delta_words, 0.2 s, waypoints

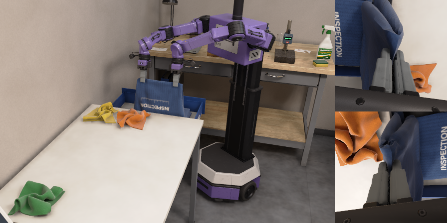R -132 820 1991, -5 98 -18, 27 18 95, 7. L 61 820 1936, -5 98 -18, -26 -19 -95, 7. Base. Camera 1159, 1 46 89, 100 -2 0

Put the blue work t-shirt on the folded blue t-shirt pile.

R right 8 down 19 away 24 tipaway 0 open 1 L right 7 down 18 away 24 tipaway 0 open 1 B500500500
